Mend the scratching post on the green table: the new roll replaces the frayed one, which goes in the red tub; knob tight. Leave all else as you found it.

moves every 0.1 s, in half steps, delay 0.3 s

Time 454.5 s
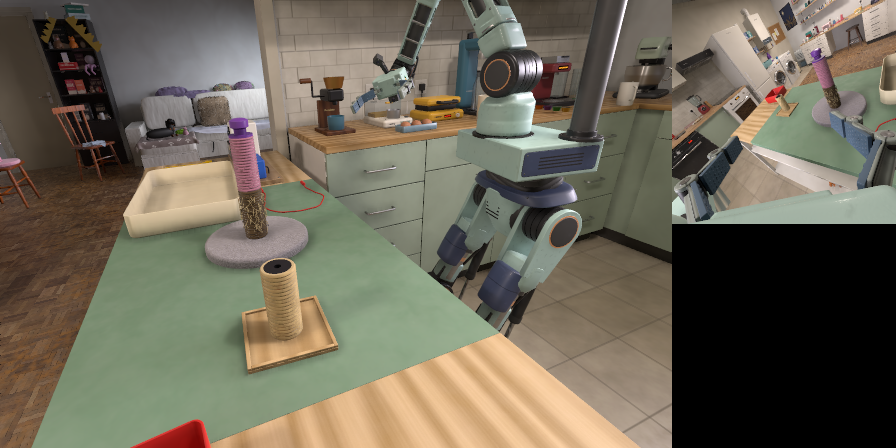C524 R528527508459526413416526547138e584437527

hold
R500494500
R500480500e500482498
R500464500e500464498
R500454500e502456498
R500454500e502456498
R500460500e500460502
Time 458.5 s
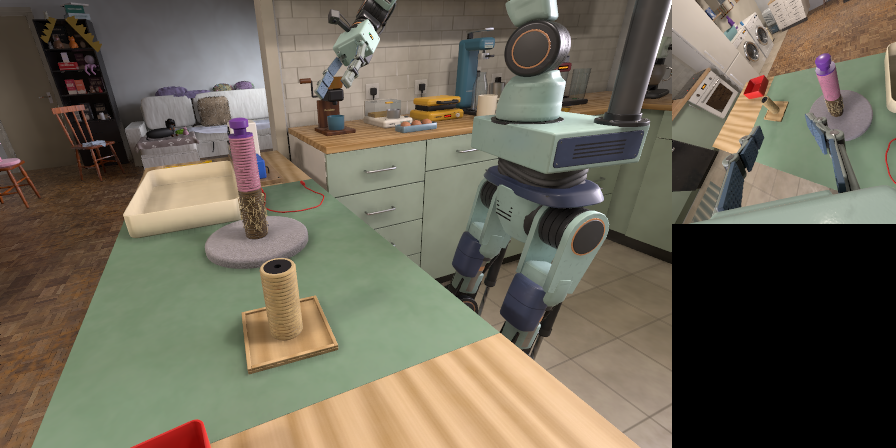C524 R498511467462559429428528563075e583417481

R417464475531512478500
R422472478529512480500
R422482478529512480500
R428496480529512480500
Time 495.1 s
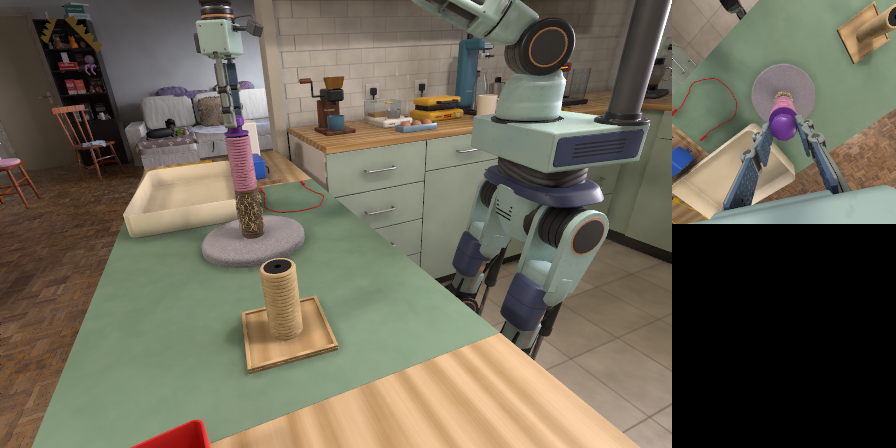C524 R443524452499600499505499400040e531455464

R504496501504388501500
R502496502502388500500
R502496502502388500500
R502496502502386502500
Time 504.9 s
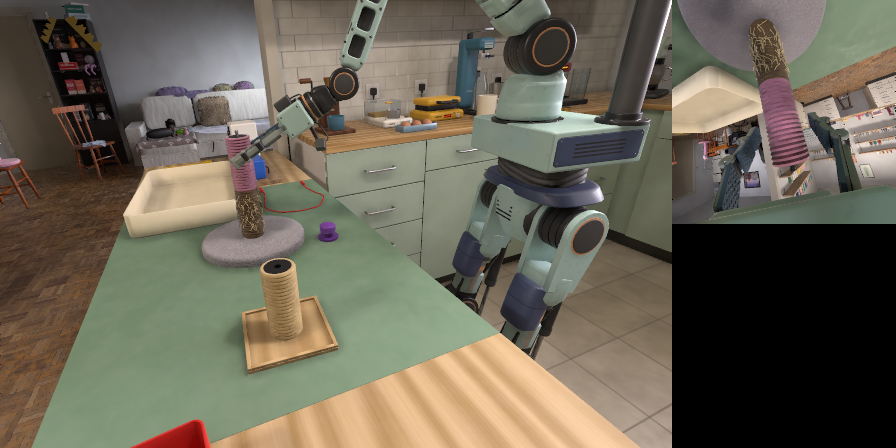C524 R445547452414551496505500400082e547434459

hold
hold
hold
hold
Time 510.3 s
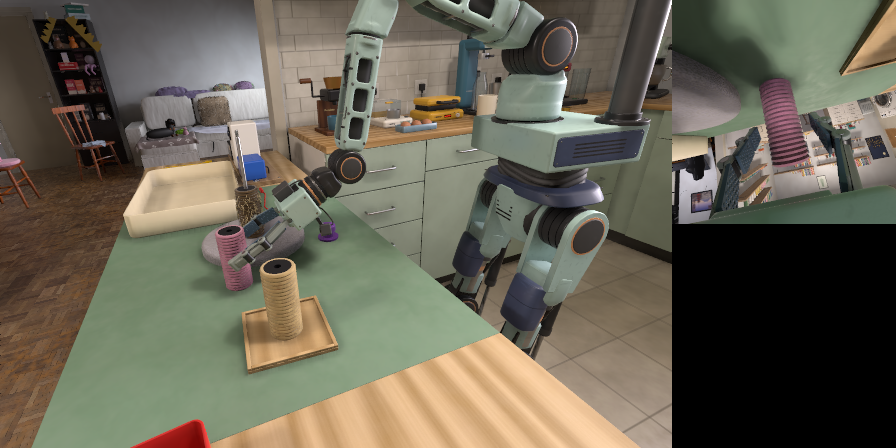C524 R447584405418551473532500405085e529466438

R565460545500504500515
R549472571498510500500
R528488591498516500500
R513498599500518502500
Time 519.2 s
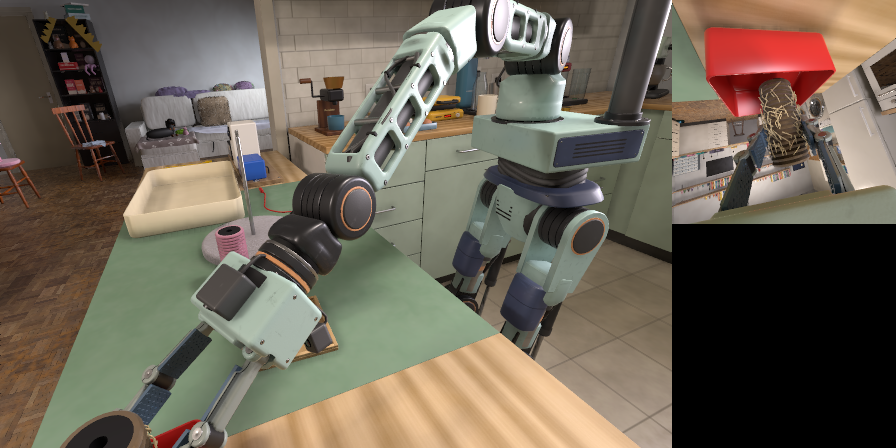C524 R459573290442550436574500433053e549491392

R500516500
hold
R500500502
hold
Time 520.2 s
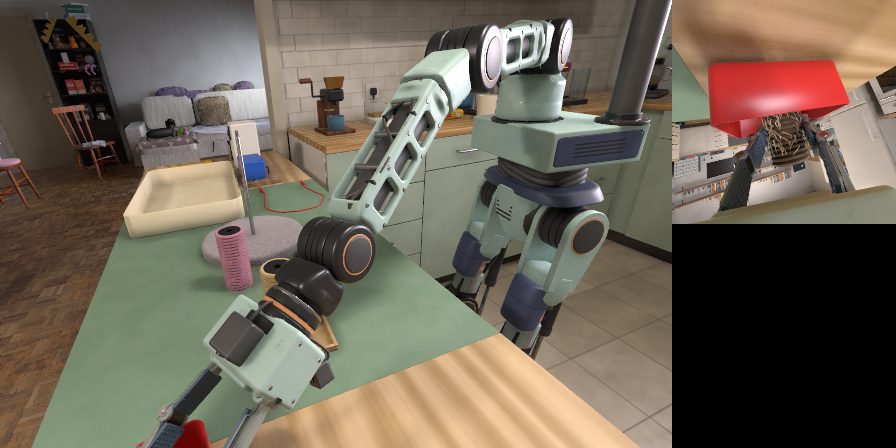C524 R458583291442550436574500433060e549503392

R504498503
R515486520
R533470541
R549458559
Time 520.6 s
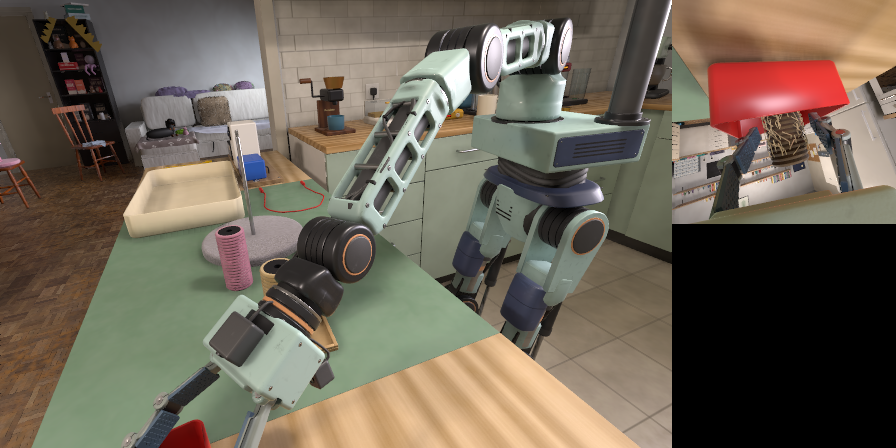C524 R458583290442550436574500433085e549503392

R559456570500500500515
R564468579
R563484587502502498500
R563496589502504498500
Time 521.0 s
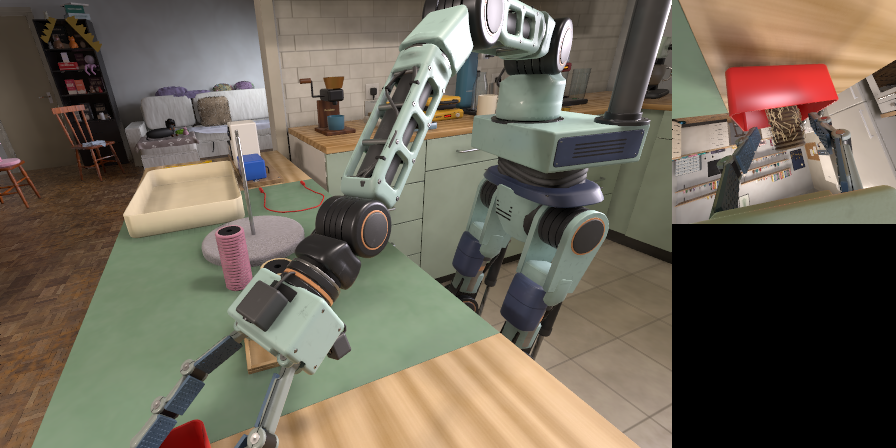C524 R465577298442549435574500433085e548485395

R563502589
R563506591500504498500
R561506591500504498500
R558506592500506500500
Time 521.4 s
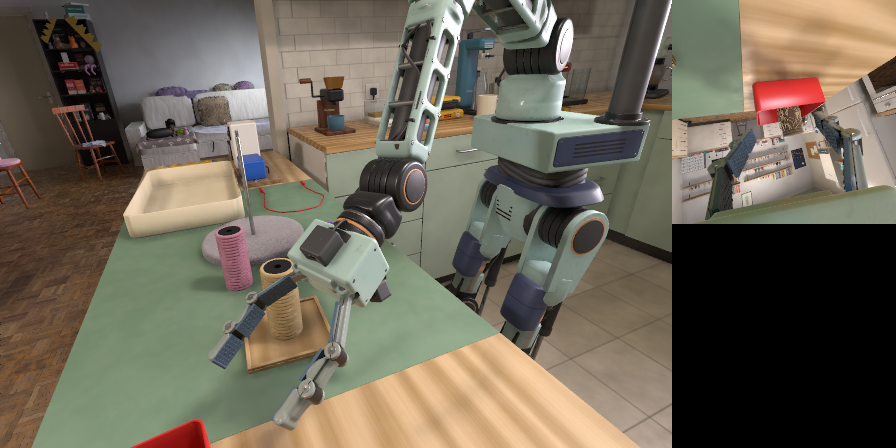C524 R479573316441550436573500432100e550466400

R556508594500506500500
R549510599500508498500
R539510602500508498500
R533512603502510500500
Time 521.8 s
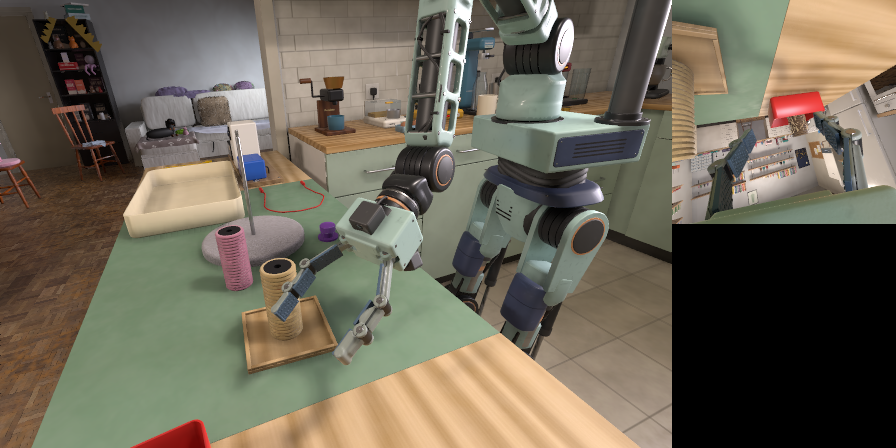C524 R492574336439550438571500430100e551457405

R526514606502512500500
R515514601500512500500
R506514594500512498500
R494516576500512498500
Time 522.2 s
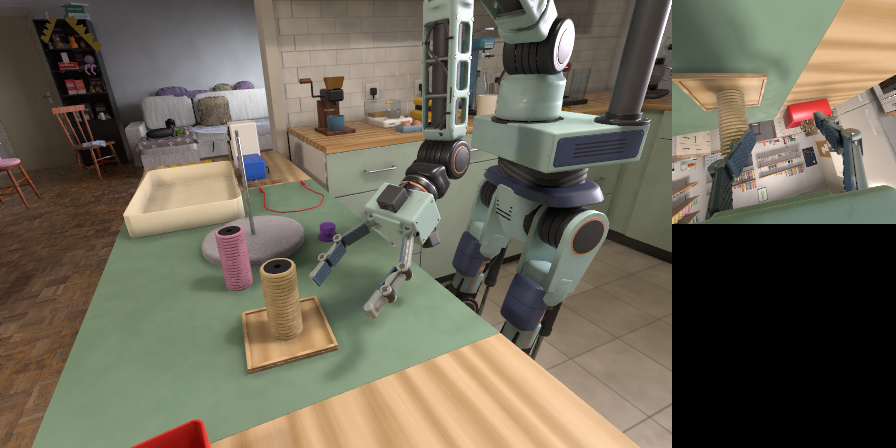C524 R502576358436551442567500426100e550454409

R481518554502510500500
R467518524502506500500
R460514497
R473508488500502500500
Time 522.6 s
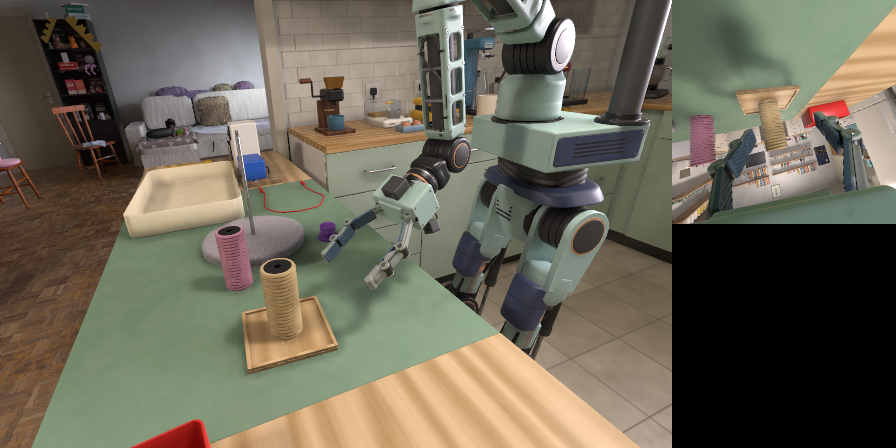C524 R503578377432551448560499420100e545455414

hold
hold
hold
R481502489500500500482
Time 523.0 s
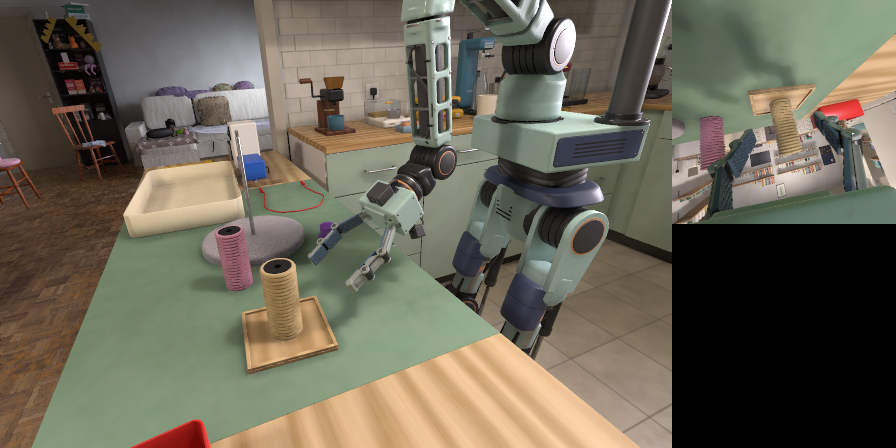C524 R497582379430551450558500418100e543458415

R461502477
R444504468
R436504463
R442502466
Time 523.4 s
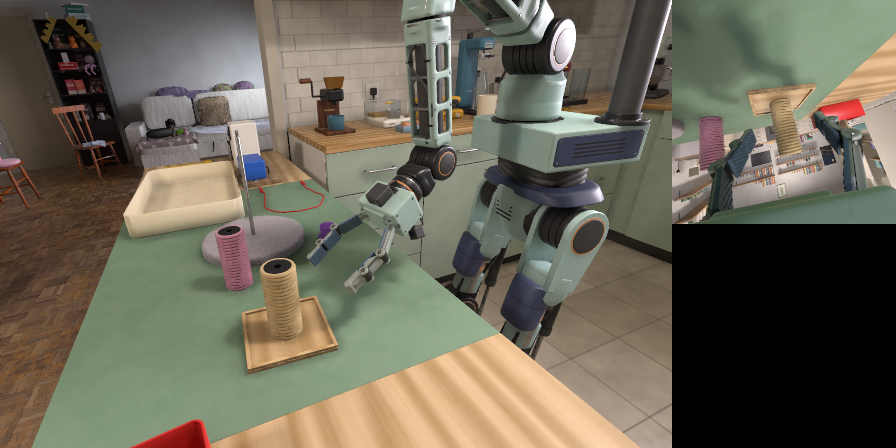C524 R495582378430551450558500418100e543458415

R453502472
R464502479
R476500485
R487498492
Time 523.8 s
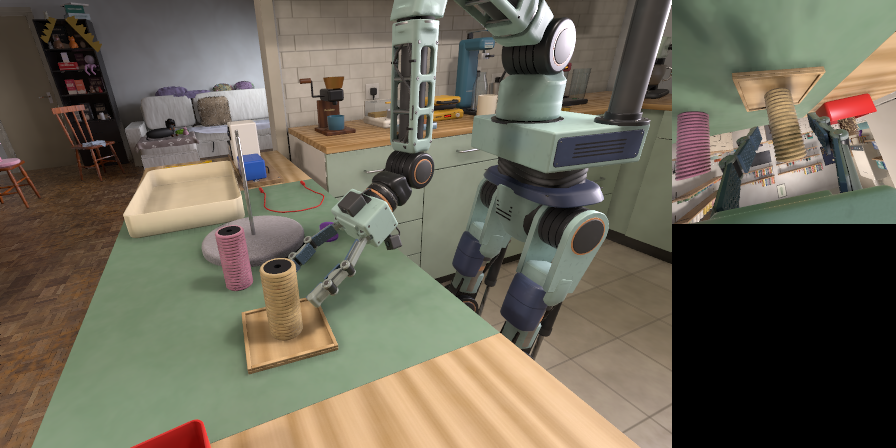C524 R483582371430551450558500418082e542460415

hold
hold
R500500500500500500460
R500500500500500500460
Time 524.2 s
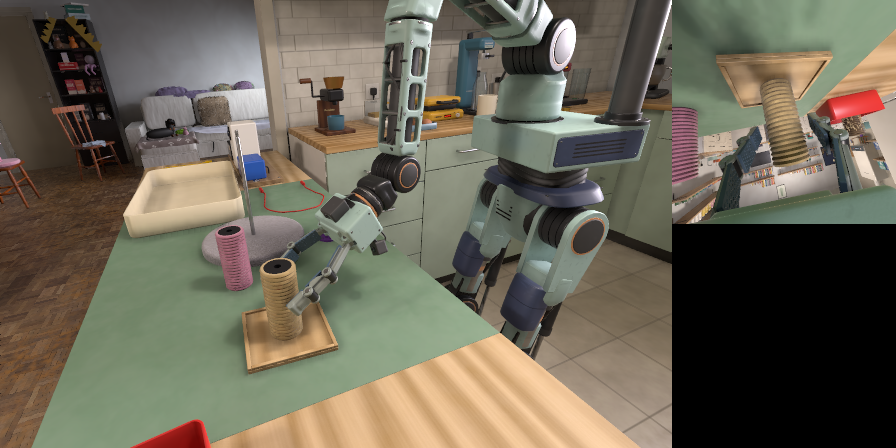C524 R477583367430551450558500418082e541461415

R500500500500500500460
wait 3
R500500500500500500466
hold
hold
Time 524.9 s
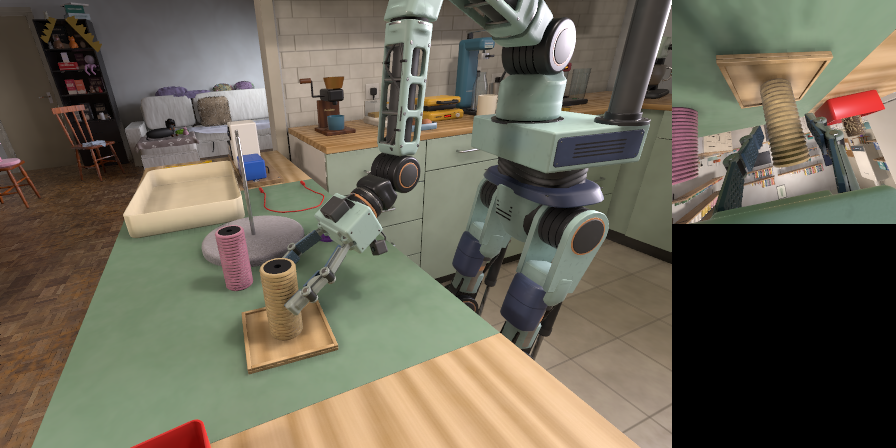C524 R477583367430551450558500418068e541461415

hold
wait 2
R500470500
R500438502
R494414515500504500500
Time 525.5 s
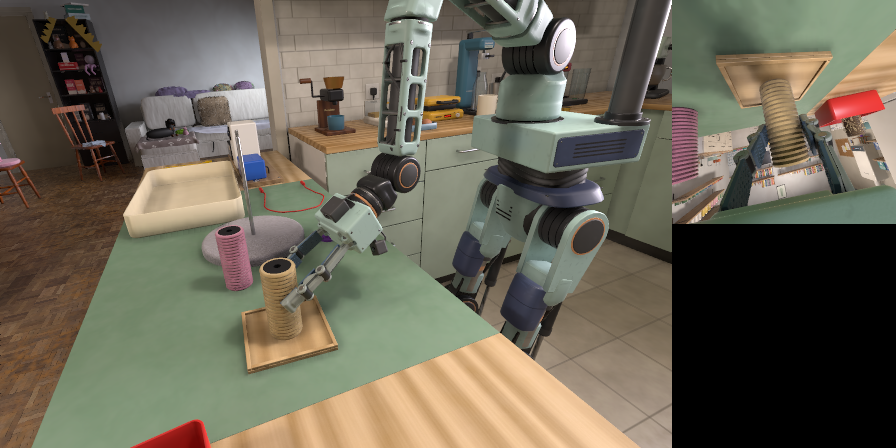C524 R477583367430551450558500418054e541461415

R488406531500506500500
R479408550500510500500
R475418565500514500500
R472422573500516502500
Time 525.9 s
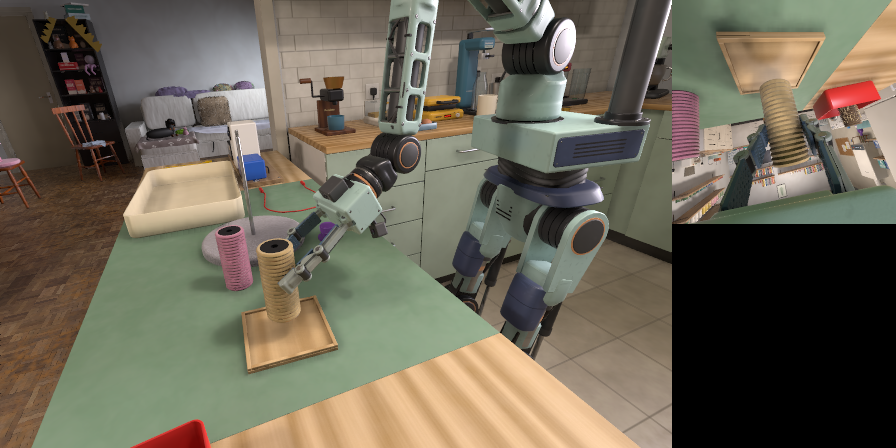C524 R477572368430552451557500418054e545452418

R472426573500514500500
R472426573500514500500
R472424573500516502500
R472424575500516502500
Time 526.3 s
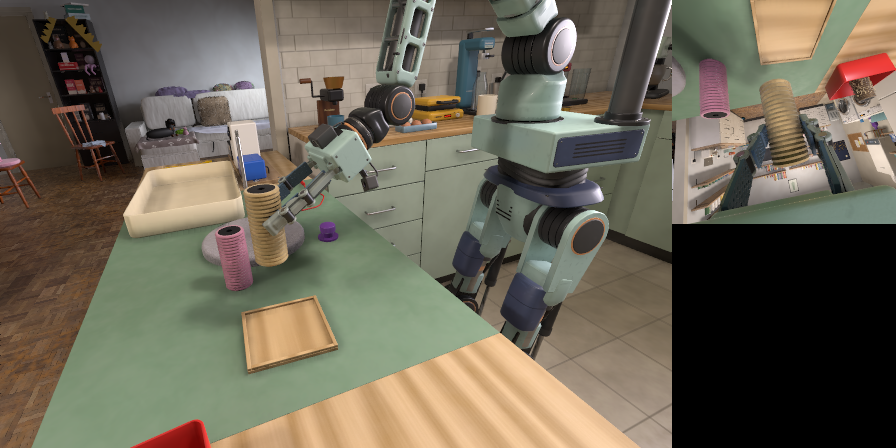C524 R472553381425552458549500413054e554436428

R472424573500516500500
R470426573500516500500
R470424575500516500500
R472424573500514500500
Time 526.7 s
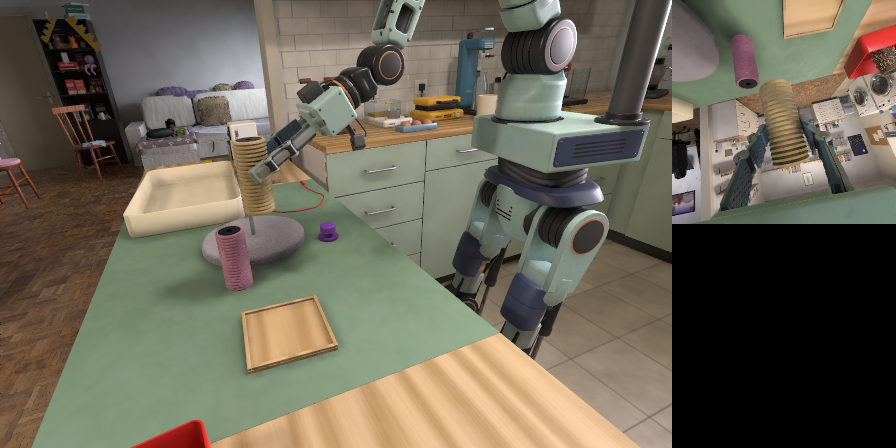C524 R466537397421551466539500408054e563426438

R472426575500516502500
R472426577500516502500
R472432577500516500500
R469440585500516500500
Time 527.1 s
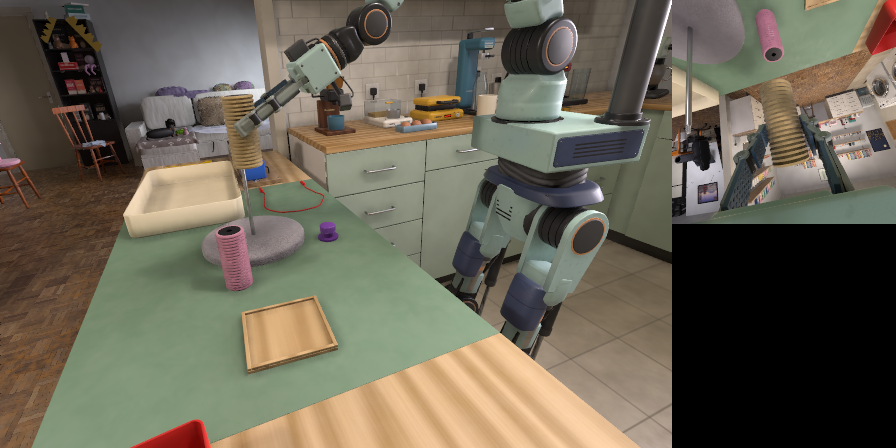C524 R460521413418552475529500404054e573418446

R466452588500516502500
R463468596500518502500
R466484592500516500500
R474504571500512500500
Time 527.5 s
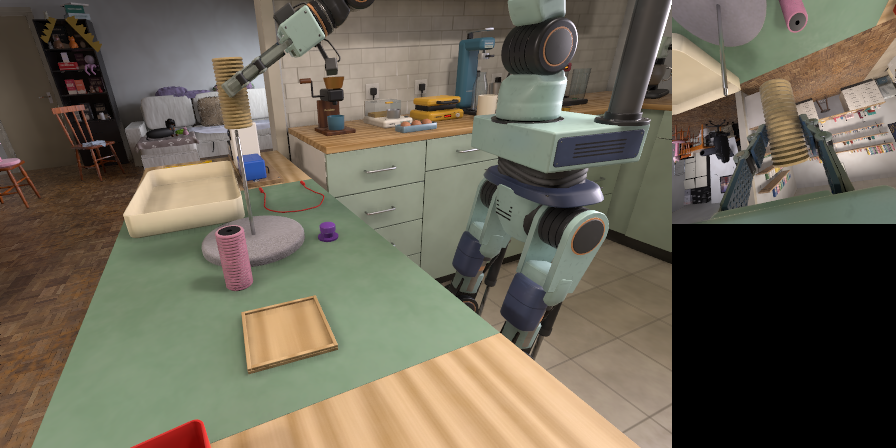C524 R453506430416552485517500402054e580415451

R484520546500508502500
R493518521
hold
hold
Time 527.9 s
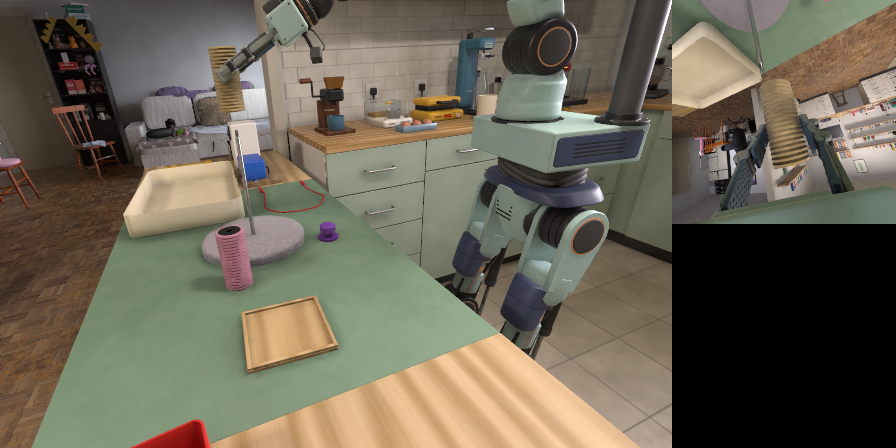C524 R446502449415552494506499400054e577415456

R500500498
hold
hold
hold
